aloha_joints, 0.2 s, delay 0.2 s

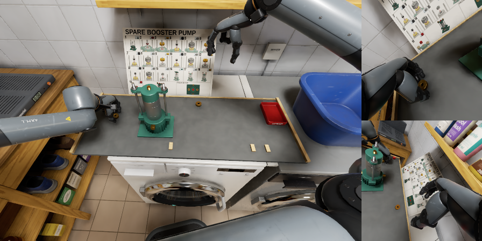R joints 53 82 -31 112 94 -70 8, 583 -256 276, 0 -1 -100, 81 58 -1, 67, tips 16 5 124, 27 88 125, 6 89 125, -13 41 67. L joints 74 69 -97 110 42 -41 74, 616 174 28, -1 -1 -100, -98 18 1, 36, tips 17 -22 123, 26 -74 124, 6 -73 124, -13 -41 64. Torso joints 648. Base. Head -12 52. Camera 124 -16 546, 61 -13 -78, -21 -98 0
[1.291, 1.199, -1.695, 1.914, 0.733, -0.713, 1.299, 0.37, 0.017, -0.022, 0.123, 0.026, -0.074, 0.124, 0.006, -0.073, 0.124, -0.013, -0.041, 0.064, 0.916, 1.439, -0.539, 1.958, 1.632, -1.224, 0.135, 0.70, 0.016, 0.005, 0.124, 0.027, 0.088, 0.125, 0.006, 0.089, 0.125, -0.013, 0.041, 0.067, 0.648, 0.000, 0.000, 0.000, -0.210, 0.900]

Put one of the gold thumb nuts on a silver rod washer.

[1.295, 1.202, -1.695, 1.917, 0.743, -0.716, 1.293, 0.06, 0.018, -0.037, 0.120, 0.025, -0.063, 0.123, 0.006, -0.064, 0.122, -0.013, -0.041, 0.059, 0.916, 1.439, -0.539, 1.959, 1.633, -1.224, 0.135, 0.71, 0.017, 0.004, 0.124, 0.028, 0.089, 0.125, 0.006, 0.089, 0.125, -0.013, 0.040, 0.066, 0.648, 0.000, 0.000, 0.000, -0.211, 0.900]
